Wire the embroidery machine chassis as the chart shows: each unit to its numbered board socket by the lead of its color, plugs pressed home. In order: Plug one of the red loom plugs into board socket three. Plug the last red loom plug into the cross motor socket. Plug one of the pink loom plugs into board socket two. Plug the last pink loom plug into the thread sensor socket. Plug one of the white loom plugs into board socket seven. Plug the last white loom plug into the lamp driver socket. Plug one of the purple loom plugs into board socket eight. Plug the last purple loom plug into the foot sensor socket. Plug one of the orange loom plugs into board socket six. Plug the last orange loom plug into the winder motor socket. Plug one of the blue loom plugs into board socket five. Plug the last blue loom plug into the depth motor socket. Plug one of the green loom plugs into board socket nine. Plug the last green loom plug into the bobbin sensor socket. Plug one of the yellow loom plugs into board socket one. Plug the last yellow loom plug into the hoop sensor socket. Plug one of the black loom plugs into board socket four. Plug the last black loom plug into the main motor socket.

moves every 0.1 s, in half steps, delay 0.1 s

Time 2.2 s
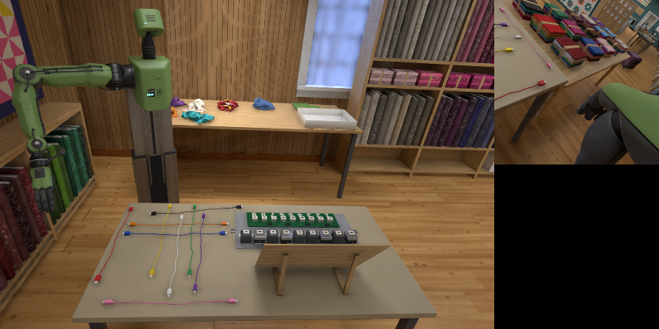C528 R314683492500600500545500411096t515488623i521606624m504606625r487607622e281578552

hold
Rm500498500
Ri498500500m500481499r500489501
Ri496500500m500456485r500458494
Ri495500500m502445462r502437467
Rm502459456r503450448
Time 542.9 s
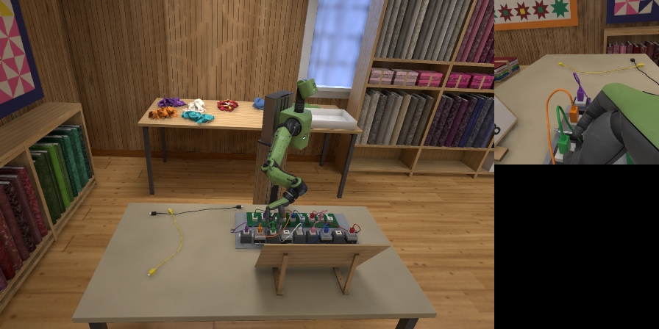C528 R542718516493580440400492501011t515529624i515565625m506543572r490540565e543699612

R504432557517488530500
R506450538524476535500m500500501
R505466523529470536500m500500501
R505478511530470535500
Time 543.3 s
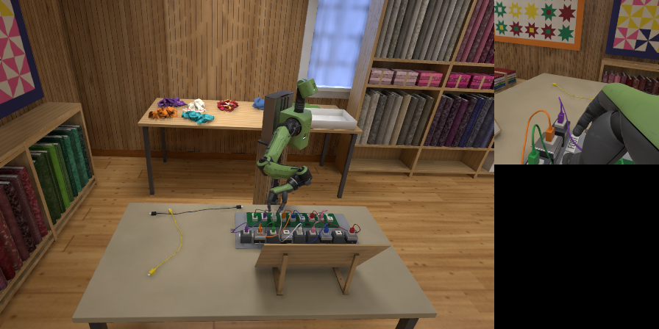C528 R543705528479583449405470491015t515526624i515568625m506543574r490540566e536694613

R503482506530470532500
R503484503530470532500
R504484502530470535500
R504486502530470535500
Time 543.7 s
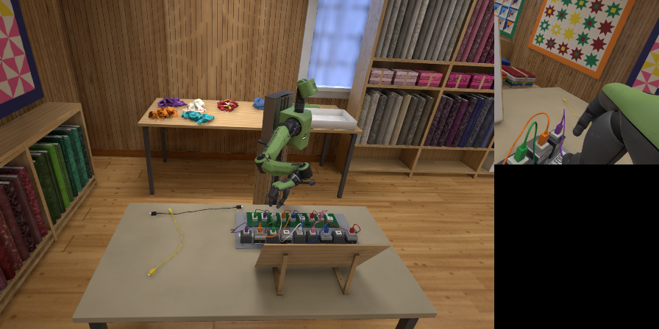C528 R543701530467586462420453462015t515526624i515568625m506543574r490540566e533691613

R504488502529472533500
R503488503526474533500
R503488503522478529500
R501490501518484522500
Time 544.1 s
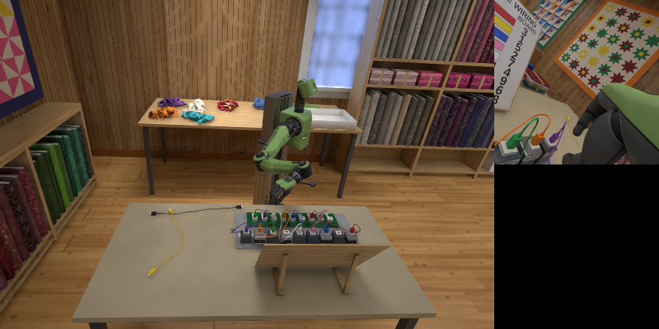C528 R543698531452583472445446436015t515526624i515568625m506543574r490540566e530689614

R500494500510492513500
hold
R501500501500500500500
hold
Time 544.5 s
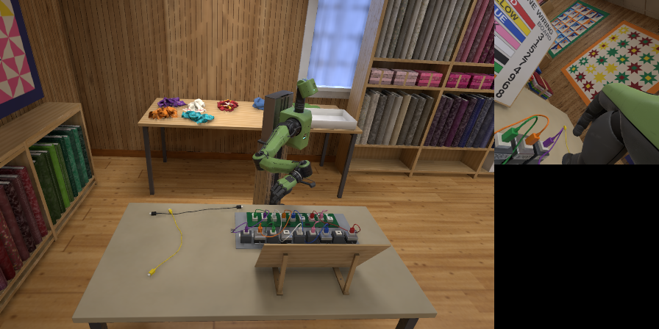C528 R543696532445579475456446428015t515526624i515568625m506543574r490540566e530688614

B500500501
B499500507
B496500518
B493500531
R503498500 B491500544
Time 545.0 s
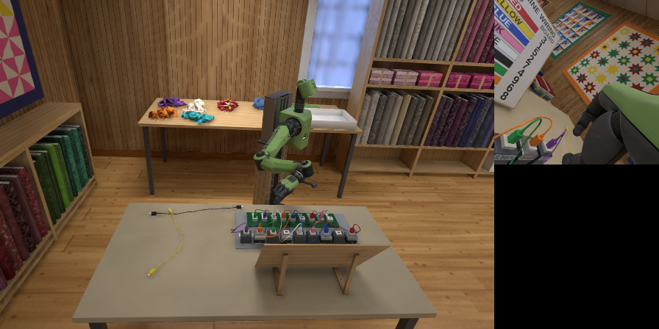C528 R547696531446580473458446427015t515526624i515568625m506543574r490540566e532688613

B489499554
R503500500500500500500 B487499563
B485499569
R501498501 B485499573
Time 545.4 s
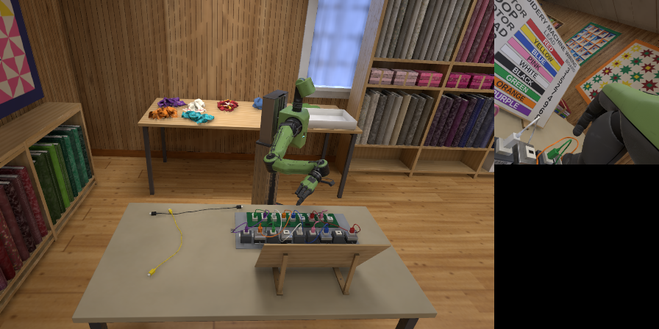C528 R580696531452580464472447420015t515526624i515568625m506543574r490540566e552688609

B484499575
B484499576
R501500501500500500500 B485499574
B486499569
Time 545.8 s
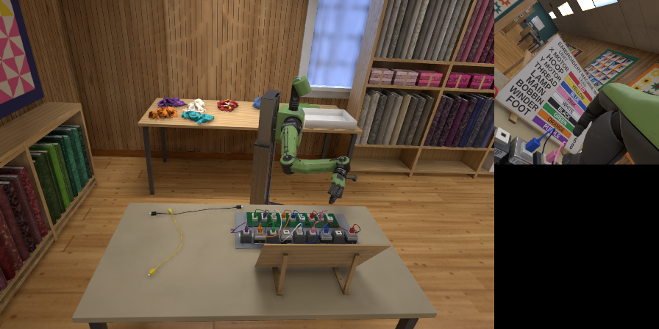C528 R615696538460580455488447416015t515526624i515568625m506543574r490540566e570688609

B487499561
B489499553
R499500499 B491499542
B493500530
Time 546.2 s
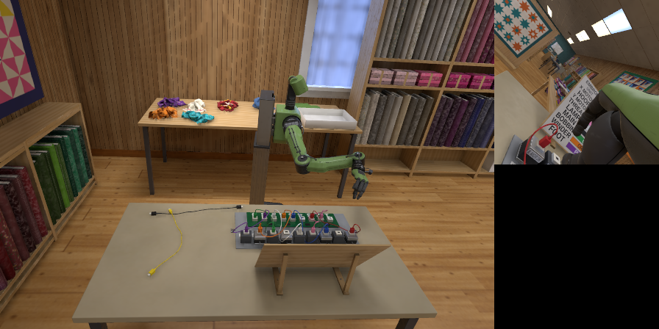C528 R646696552470580448504447416015t515526624i515568625m506543574r490540566e589688612

R499500499 B496500518
B498500507
R499500499 B496500502
R499500499500500500500 B490500503
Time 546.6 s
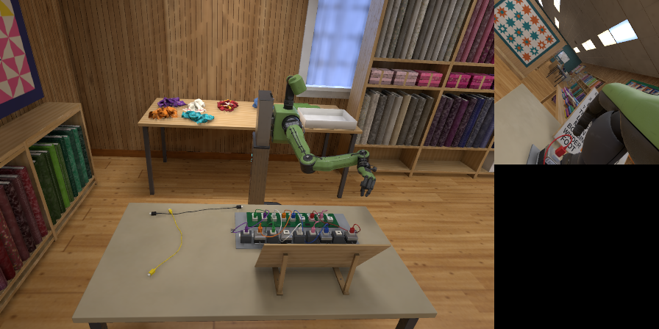C528 R656696557473580446510447416015t515526624i515568625m506543574r490540566e594688614

R497498500 B483500507
B476500510
B470499513
B464499515
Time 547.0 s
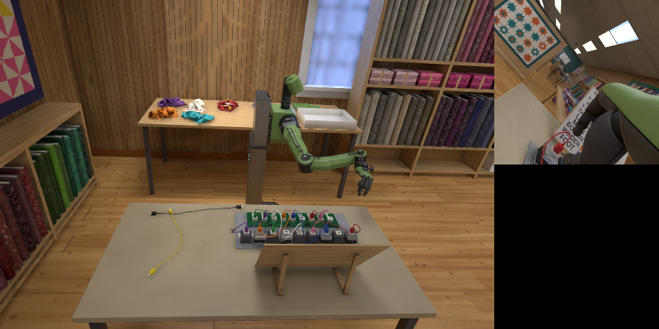C528 R652696559473580446511447416015t515526624i515568625m506543574r490540566e590688614

B458499516
B453499518
B449499521
B444499523
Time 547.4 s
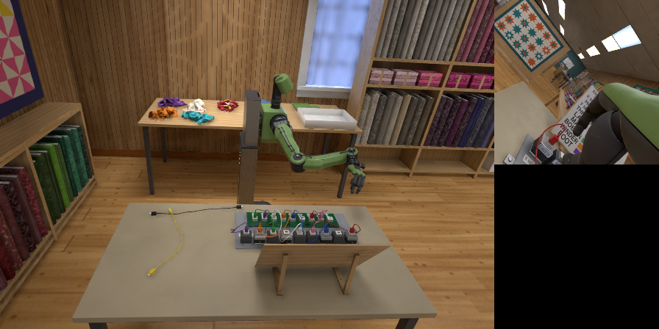C528 R644696563476580444516447417015t515526624i515568625m506543574r490540566e578688615

R501500501 B440499525
B436498527
B434498528
B431498528
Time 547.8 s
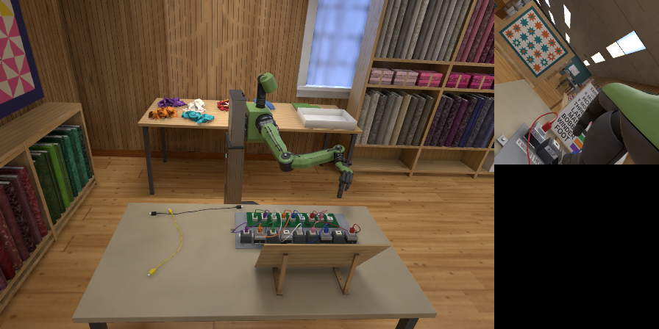C528 R629696569482580442523447419015t515526624i515568625m506543574r490540566e557688616

B430498528
B428498529
B427498529
B428498530
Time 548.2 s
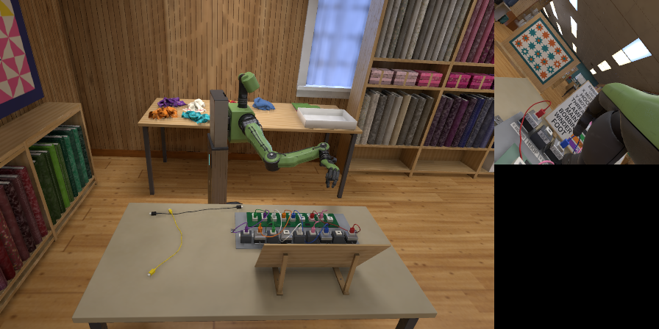C528 R615696574486580441529447421015t515526624i515568625m506543574r490540566e542688614

B429498530
B429498529
B431498529
B434498528
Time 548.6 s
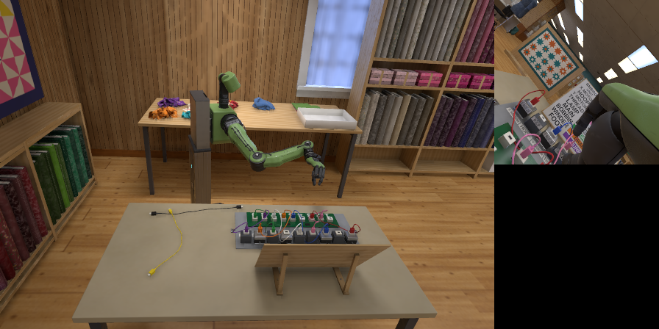C528 R598696577492580440536447424015t515526624i515568625m506543574r490540566e522688611

B436498526
B440498524
B444499522
B448499520
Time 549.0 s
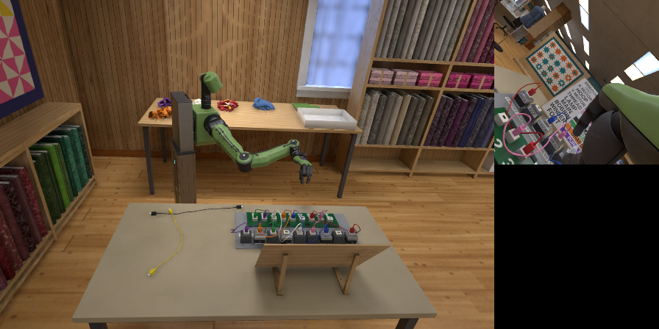C528 R583696580497580440543447427015t515526624i515568625m506543574r490540566e504688607

B453499519
B459499518
R503500500 B465499514
B470499512
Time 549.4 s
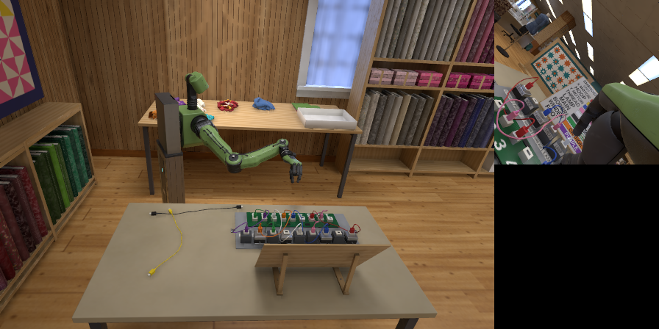C528 R572696580500580440547447430015t515526624i515568625m506543574r490540566e491688603

R500500500 B477499508
B483499506
B490500504
B495500502
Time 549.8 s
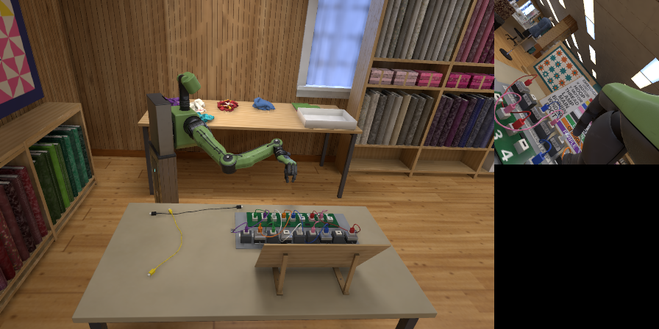C528 R565696580502580440549446431015t515526624i515568625m506543574r490540566e485688600

B494500495
B487500483
B477500468
B468501454
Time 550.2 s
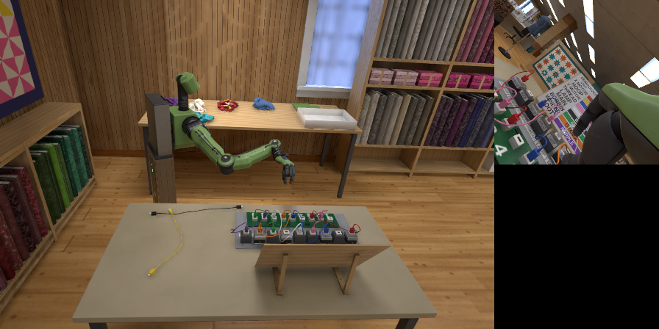C528 R561697575500579439548447430015t515526624i515568625m506543574r490540566e480688597

R495498494 B461502441
R496498496 B455503433
R497498500500500500500 B450503427
B447504424
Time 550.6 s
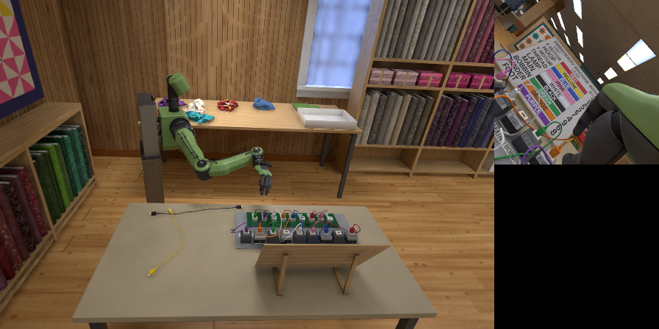C528 R525697543491580440536447423015t515526624i515568625m506543574r490540566e449688577

B446504422
R497498500 B448504426
B451504431
B456503437
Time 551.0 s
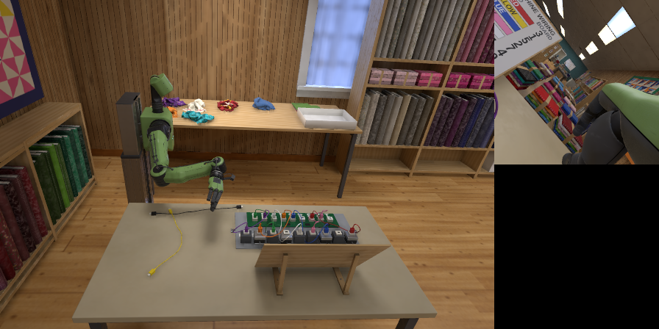C528 R466696508477580444517447417015t515526624i515568625m506543574r490540566e400688559

B462503447
R503498503 B469502458
R504500504 B478501472
B488501485
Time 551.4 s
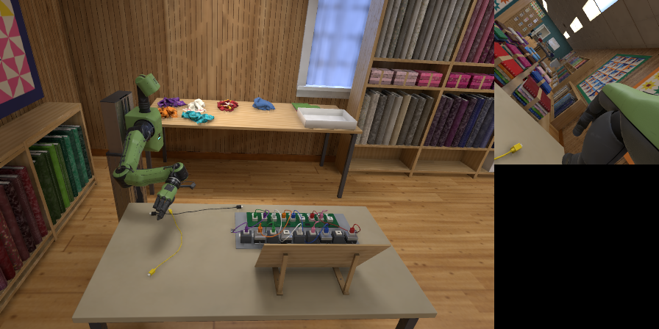C528 R418696491469580448503447416015t515526624i515568625m506543574r490540566e362688553

R506502503
hold
R503500500500500500500
hold
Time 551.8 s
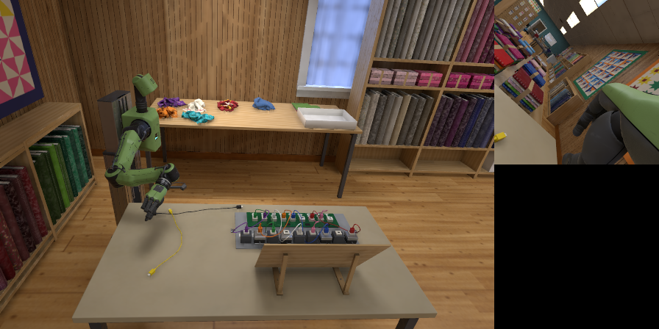C528 R411696490467580449501447415015t515526624i515568625m506543574r490540566e356688553

hold
hold
R501500501
hold
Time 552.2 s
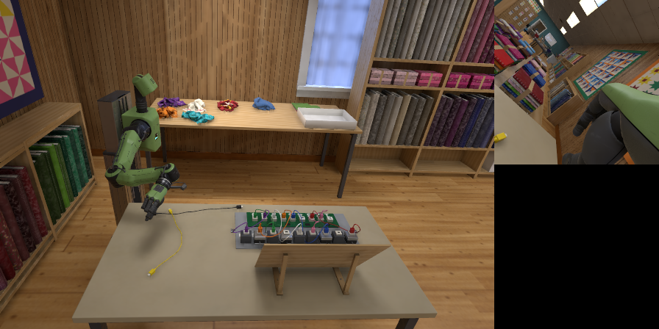C528 R411696490467580449501447415015t515526624i515568625m506543574r490540566e356688553

hold
R510502493505490509500 B500500500
R523506484509480516500
R533510477512472522500
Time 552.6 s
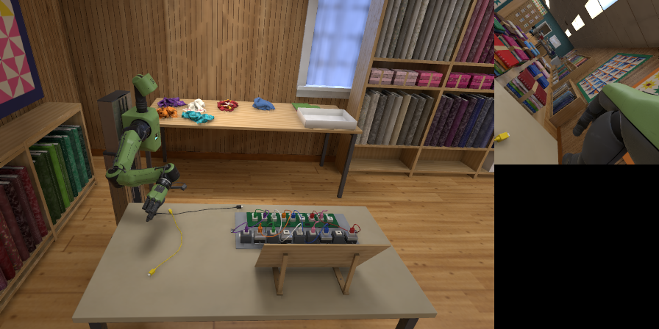C528 R413697489466580450508449414015t515526624i515568625m506543574r490540566e357689553

R542512474513464529500
R545510469510460531500
R544508462509460533500
R534508452506460536500
